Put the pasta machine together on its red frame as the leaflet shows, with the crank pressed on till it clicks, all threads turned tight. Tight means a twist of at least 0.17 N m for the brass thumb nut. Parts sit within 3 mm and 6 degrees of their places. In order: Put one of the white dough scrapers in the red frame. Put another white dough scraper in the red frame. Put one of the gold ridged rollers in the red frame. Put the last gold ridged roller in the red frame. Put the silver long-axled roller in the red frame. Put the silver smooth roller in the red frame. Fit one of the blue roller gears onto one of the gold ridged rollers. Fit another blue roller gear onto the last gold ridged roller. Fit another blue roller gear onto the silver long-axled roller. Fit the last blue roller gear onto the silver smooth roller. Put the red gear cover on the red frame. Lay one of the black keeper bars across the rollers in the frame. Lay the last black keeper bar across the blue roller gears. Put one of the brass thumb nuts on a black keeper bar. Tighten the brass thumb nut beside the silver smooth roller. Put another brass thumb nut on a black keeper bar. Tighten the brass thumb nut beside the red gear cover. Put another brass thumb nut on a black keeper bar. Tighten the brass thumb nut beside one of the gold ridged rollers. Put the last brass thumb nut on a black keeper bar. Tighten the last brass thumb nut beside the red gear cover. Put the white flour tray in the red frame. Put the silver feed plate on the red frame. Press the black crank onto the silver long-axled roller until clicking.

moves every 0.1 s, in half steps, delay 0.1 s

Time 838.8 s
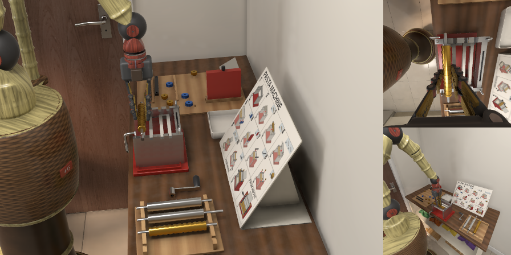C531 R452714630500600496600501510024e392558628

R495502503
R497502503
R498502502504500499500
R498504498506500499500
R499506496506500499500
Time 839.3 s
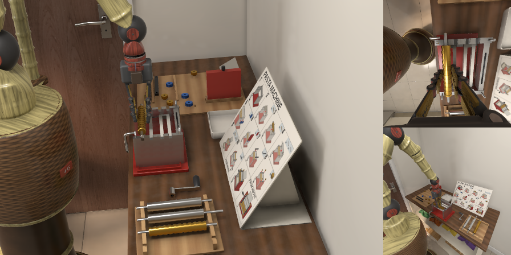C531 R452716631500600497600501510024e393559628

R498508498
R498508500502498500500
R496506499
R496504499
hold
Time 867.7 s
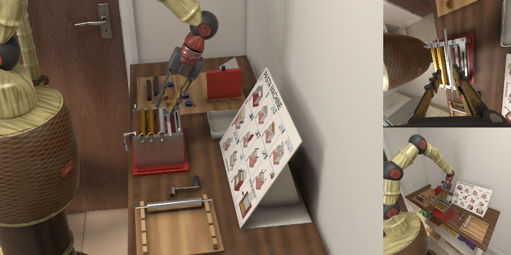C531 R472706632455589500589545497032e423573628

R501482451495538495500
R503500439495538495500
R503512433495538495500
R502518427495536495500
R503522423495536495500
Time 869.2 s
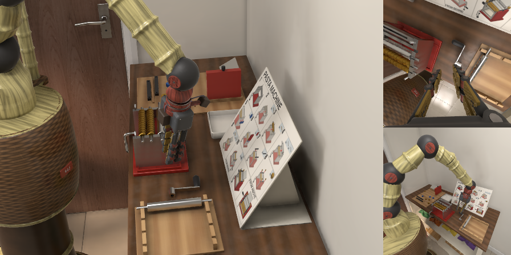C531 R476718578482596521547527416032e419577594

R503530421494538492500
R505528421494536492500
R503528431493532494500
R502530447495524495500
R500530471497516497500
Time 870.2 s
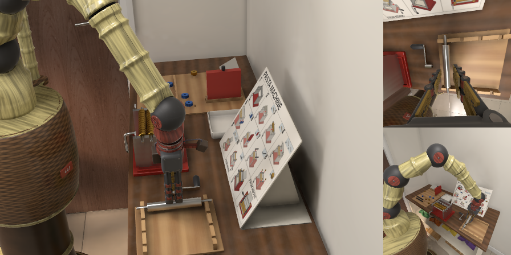C531 R478732555497598519512520403032e420585580

hold
hold
hold
R498496502
R499496504
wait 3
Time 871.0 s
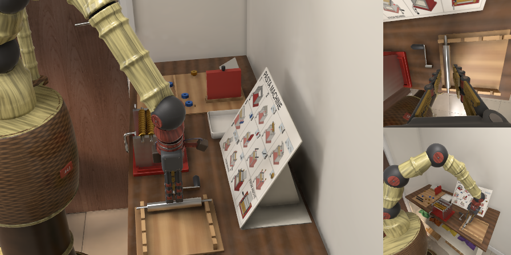C531 R478732555497598519512520403032e420585580

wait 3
R497516503498500500508
R496534507
R496542509
R501532506
R499520506
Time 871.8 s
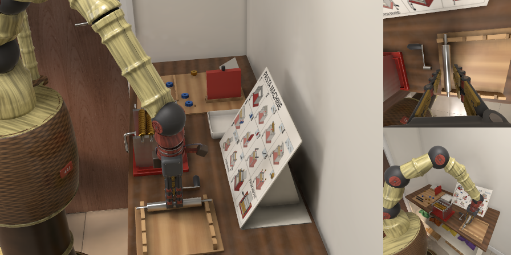C531 R478738556497598519512519403037e422588580

R497510503
R498502502
hold
hold
hold
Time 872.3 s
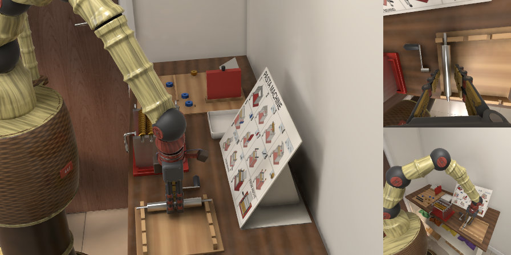C531 R478741557497598518512519402040e424590579

R498496502498498500476
hold
R498496502500500500500
hold
hold
hold
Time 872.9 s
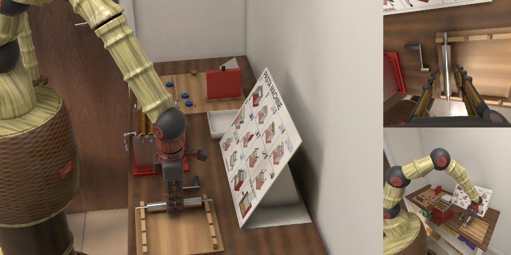C531 R478741557497598518512518402039e424590579

hold
hold
hold
hold
R498482500
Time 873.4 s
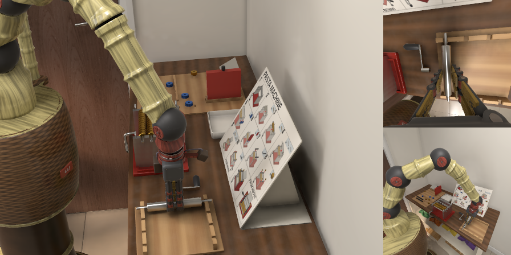C531 R478741557497598518512518402024e424590579

R498456502500498500500
R498424500500490500500
R496404501500476500500
R498394502500466500500
R498394502500460502500
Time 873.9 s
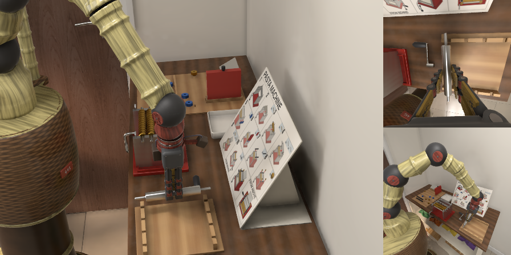C531 R478729557496598518520518404024e419583583

R498404510500458502500
R498416520500458502500
R496434536500460502500
R495448548500460502500
R494464562500458500500
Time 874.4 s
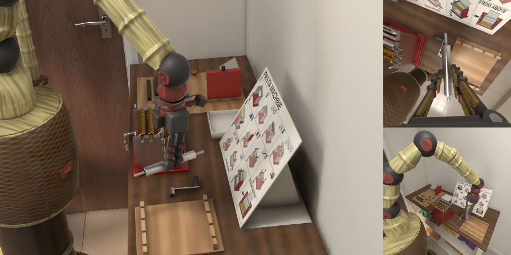C531 R478707561489598514552518417024e412572591

R494476574500458500500
R493488585500460502500
R493498593500460502500
R493504597500460500500
R490506598502460500500
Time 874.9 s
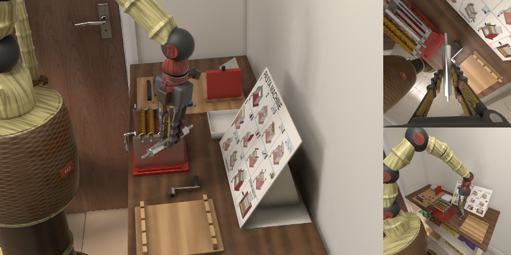C531 R477702580484598508579517441024e410567603

R490504598502460500500
R492506599502460500500
R492506599500460500500
R493506597500460502500
R492506599502460502500
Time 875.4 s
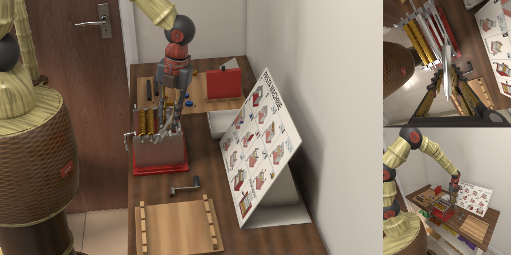C531 R475705606482598501595517473024e410565616

R492506599502460500500
R492510588502464500500
R494514570502472500500
R496516544502482500500
R498516518
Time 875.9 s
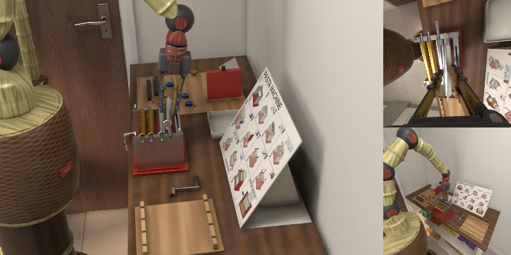C531 R473709630481598494598519505024e411566628

R498510502
R497502497500500498500
hold
hold
R498494500
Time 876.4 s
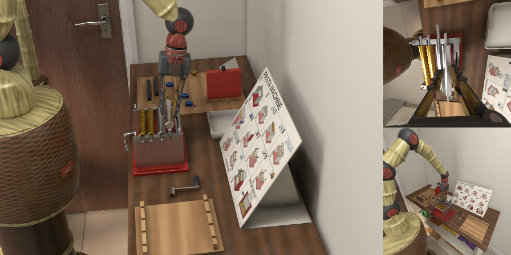C531 R473712632482598494598518509024e412567630

hold
hold
R499494496
hold
hold
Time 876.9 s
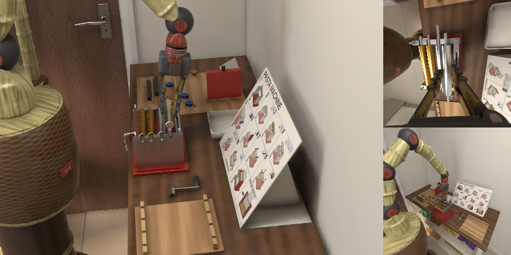C531 R474712632482598494598518509024e412567630

R496496499
hold
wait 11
R496502501
R495508503500498502500
R495510503
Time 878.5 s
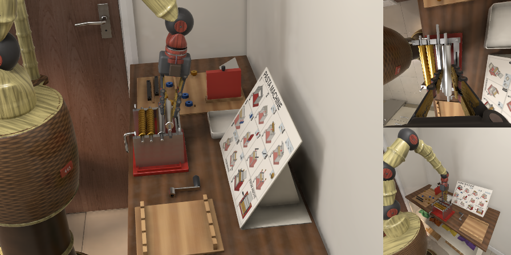C531 R473712632482598494598518509024e412567630

R500508502500500500500
R498506502
R495502503
R497500503502500498500
R498502500504500499500
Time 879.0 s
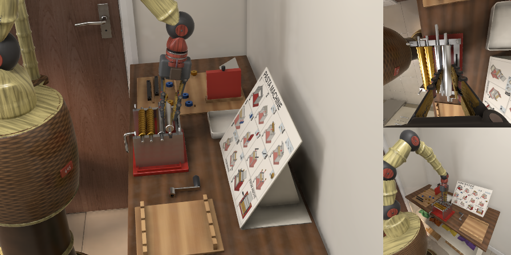C531 R473715633482598494598519509024e414569630

R498504498506500501500
R497504497506500501500
R498502498
R497498497
hold
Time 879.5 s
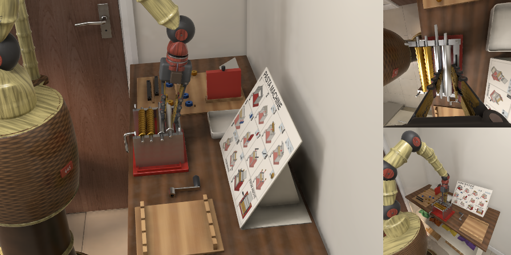C531 R473717633481598498598519510024e416570629

hold
R498496500500500500510
R498496500500500500507
hold
hold
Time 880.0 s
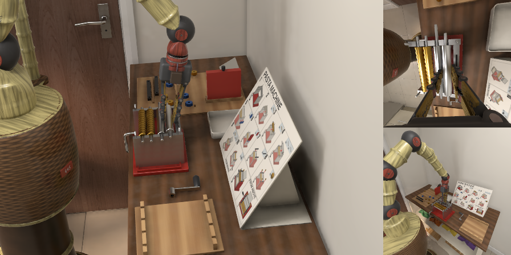C531 R473717633481598497598519510026e416570629

hold
hold
R498494498
R500472498
R505450503500498498500
R507442522503488497500
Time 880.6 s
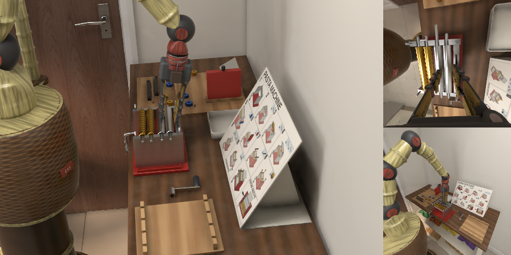C531 R474716633481598497598519510031e415569629

R506452544503476497500
R510472574503468497500
R515492596503466497500
R515506606505464497500
R516510604505464495500
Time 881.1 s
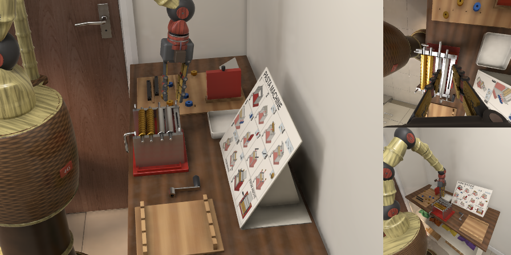C531 R477707647485599496594515530031e411566635

R514510604506466493500
R514510604508466494500
R513510605507466495500
R514510604505466495500
R514514604506466493500
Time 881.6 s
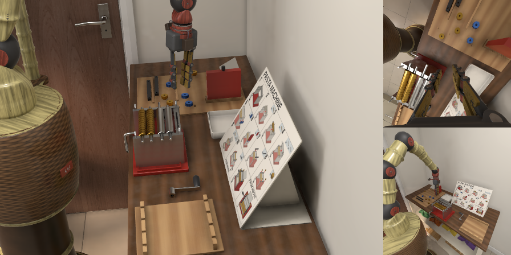C531 R481710674490599496580510559031e414570648

R514518602508466494500
R514526593508464494500
R512538583508464494500
R508560557506464493500
R503576531506466493500
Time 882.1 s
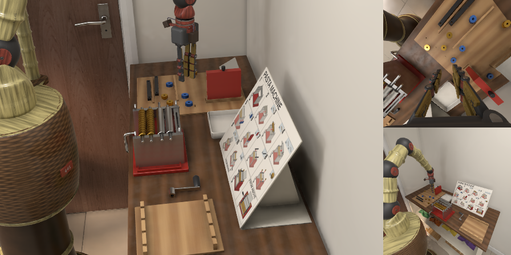C531 R485717699496600498558504581031e418578661

R500576510505474495500
R498562502505484497500
R498540498
R498520498502498498500
R498506498
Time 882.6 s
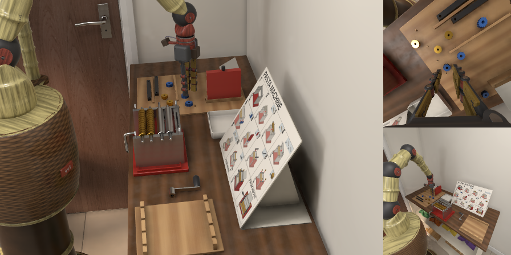C531 R485734704499600500541501591031e423587666

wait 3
R498496500
hold
hold
R498516498500500500509
R498534498
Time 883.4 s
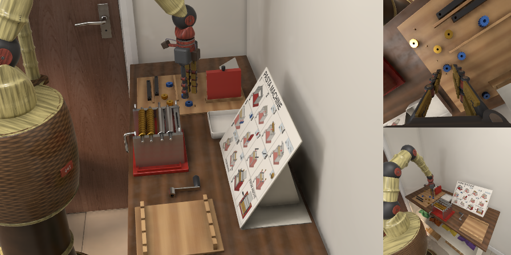C531 R486735704499600501541500591031e424588666

R497544497
R498534500
R496522499
R498510500
R497502497
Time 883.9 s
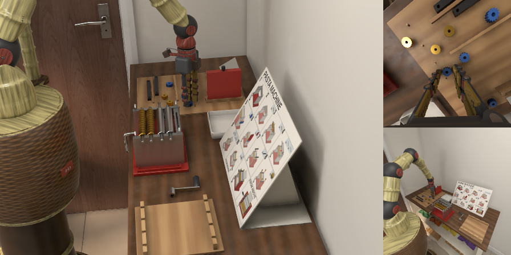C531 R486744704499600500541500591038e427593668

hold
hold
R498498500
R498498500500500500476
hold
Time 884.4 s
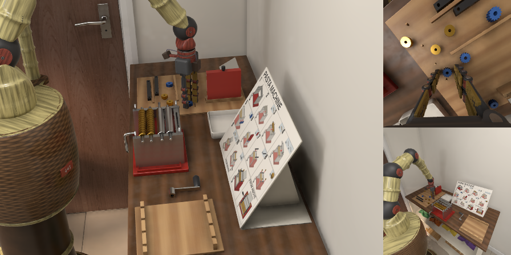C531 R486745703499600501541500591040e428594668

hold
hold
hold
hold
hold
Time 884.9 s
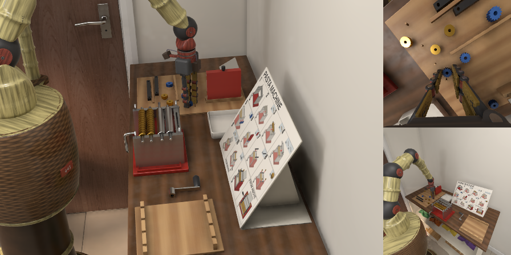C531 R486745704499600500541500591024e428594668

hold
hold
R498496500500500500490
R498492500
R496468499
R496440499502498498500
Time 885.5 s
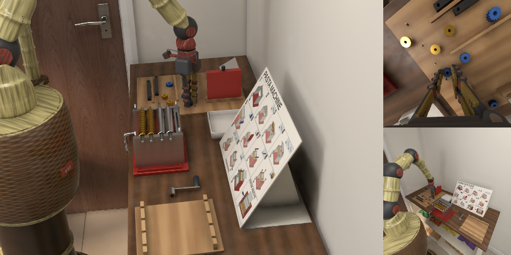C531 R486745704499600500541500591023e428594668

R498412500511496496500
R496396499521494497500
R497386497528494496500
R496386491531492497500
R492398472536490496500
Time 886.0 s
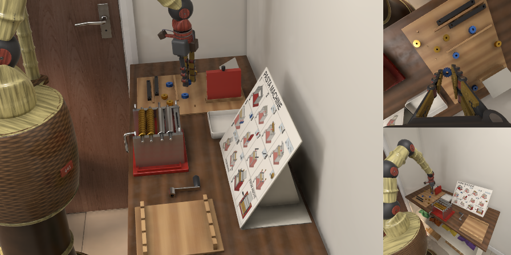C531 R485721704502599516537485592022e418579659

R487414450538490494500
R478440423538490494500
R474462404538490496500e485480421
R473484393536490496500
R473496391532492495500
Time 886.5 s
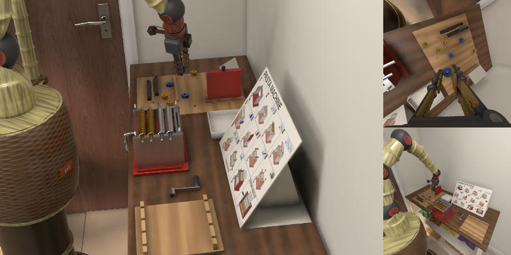C531 R481704686504588547528453584022e407567639

R469504391530492496500
R469502391530492496500
R469502391530492494500
R470504389530492494500
R470504389530492496500
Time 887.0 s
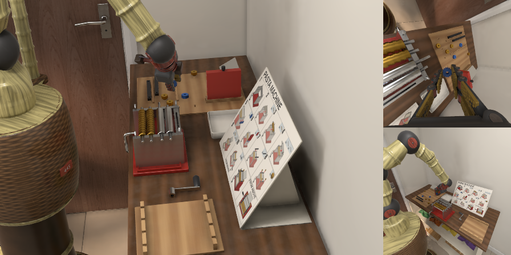C531 R474705658504571570520430569022e407571619

R470502389528490496500
R469504391528490496500
R467504390530490496500
R468504388531492497500
R470502389530492496500
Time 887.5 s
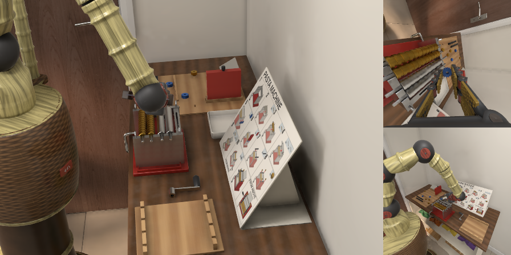C531 R468706630501550587512414549022e414581597

R470504389530490496500
R467506390530490496500
R467514392534490495500
R470524397534490495500
R475550419536488496500
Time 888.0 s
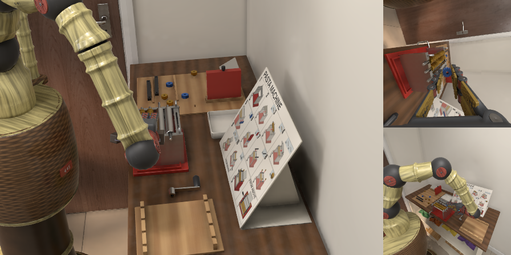C531 R461708601496523597504403524022e418600572

R483572447534490495500
R489576485528492496500
R493562511519494498500
R494534525508496500500
R495512521
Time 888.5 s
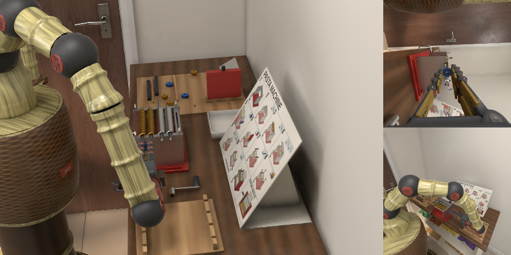C531 R458724593490499599500400499022e425630558

R495498511
hold
R500498502
hold
R500498502
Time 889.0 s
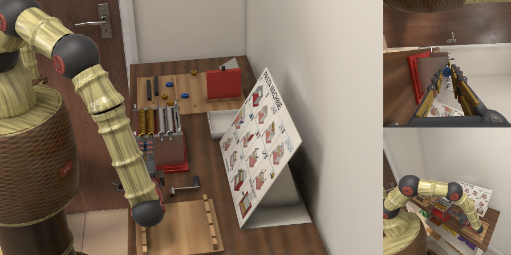C531 R457724595490499599500400499022e426631559

hold
R499498504
hold
hold
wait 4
R492496508
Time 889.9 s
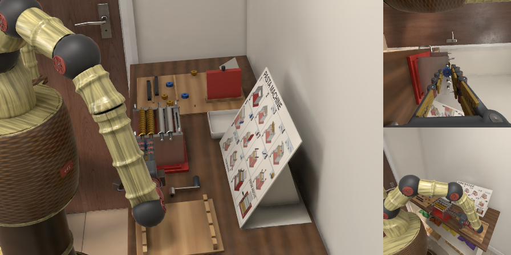C531 R458724595490499599501400499022e426632559

R484498515
R482498516
R487498513
R492496508
R496496507
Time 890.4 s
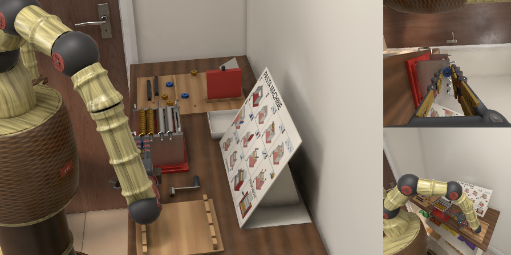C531 R455724598490499599501400499022e425630560

R498498510
R499498512
R499496514
R497496514
R496498516
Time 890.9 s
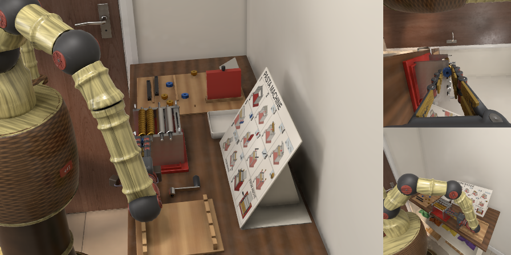C531 R455724601490499599500400500022e426630561

R496498516
R497496514
R496496509
R497498505
hold
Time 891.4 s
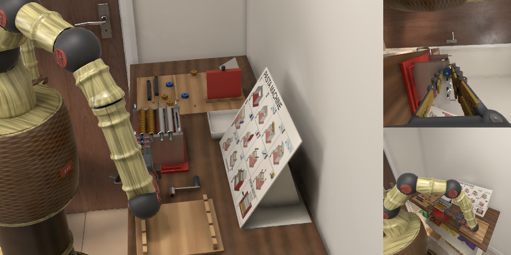C531 R454724603490500599500400500022e426629563

hold
R497496503500500500500
R498496500
hold
hold
hold
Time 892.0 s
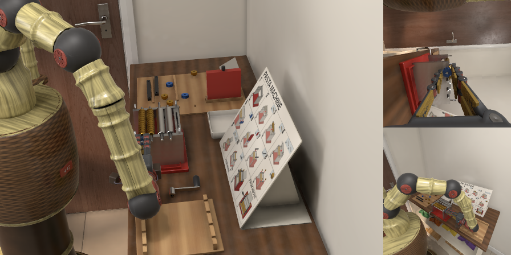C531 R454724603490499599501400499022e426629562

R498498500500500500517
hold
hold
hold
hold
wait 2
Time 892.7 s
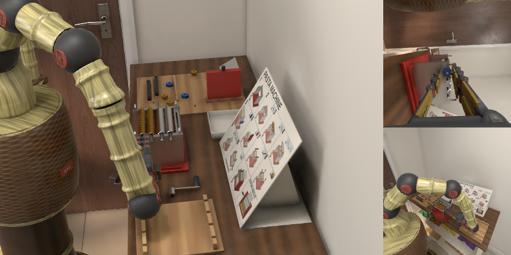C531 R454724603490499599501400499030e426629562

hold
R498496498
R501490478498500500500
R502476455494500499500
R502440453486502499500
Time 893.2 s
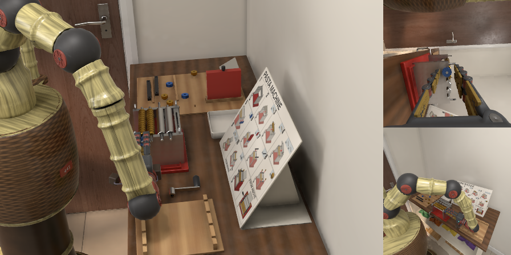C531 R454724601490500599501400500040e426629562

R502408474476502499500
R504400509466502498500
R511416543461500499500
R520446576461500499500
R525474600463502500500
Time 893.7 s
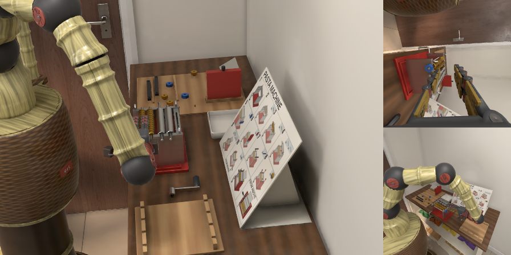C531 R456705598492522597500403522040e417601569

R524496612467502499500
R524506614469502499500
R524510614469502499500
R524510614470502497500
R521510615470502497500
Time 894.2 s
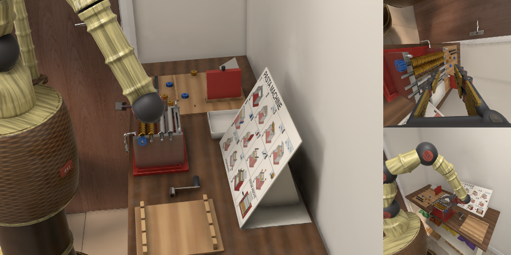C531 R463704625493550586500414551040e413582593

R520508613470502497500
R522508614471502500500
R522508612472502498500
R522508612470502497500
R522508614470504497500
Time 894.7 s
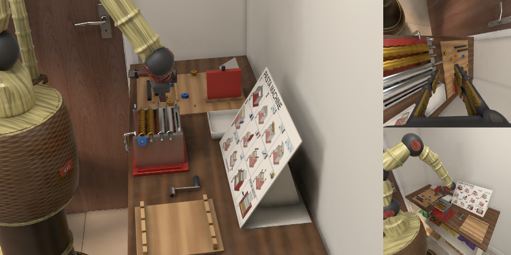C531 R468707655494572569500430572040e409573616

R522508614472504498500
R520510613472502498500
R520508613471502500500
R522508614471502500500
R522508614472502498500
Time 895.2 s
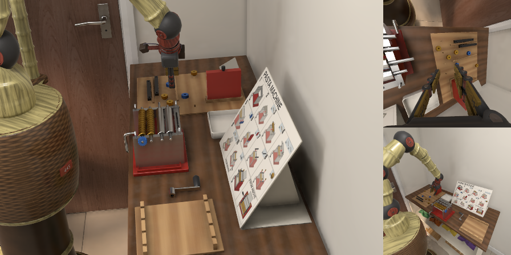C531 R474710683496588547501453588040e408570636

R520510611470502497500
R520516611468502497500
R519528605468502497500
R515554581468504497500
R510576554468504497500
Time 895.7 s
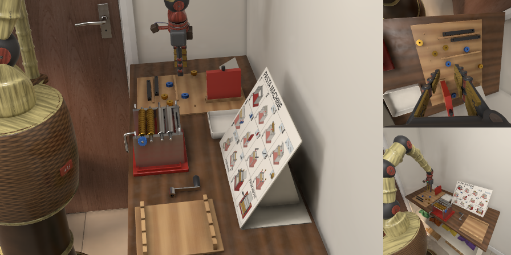C531 R480715712498598520501480598040e414575659

R503584525474502498500
R499574506484502498500
R497548495492502498500
R497522495
R497504497
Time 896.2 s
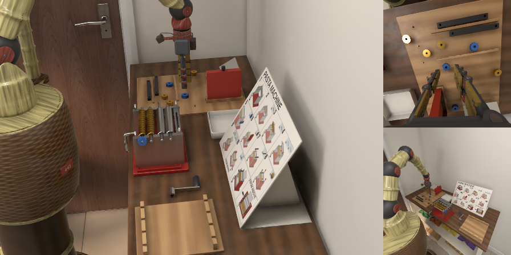C531 R482734720499600500503500600040e422590674

hold
hold
R498498500
hold
hold
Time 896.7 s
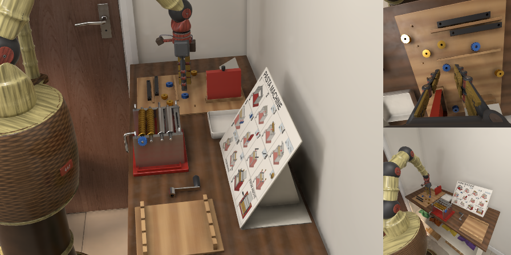C531 R482735719499600500503500600040e422590675

R497496497
R497496495
hold
hold
hold
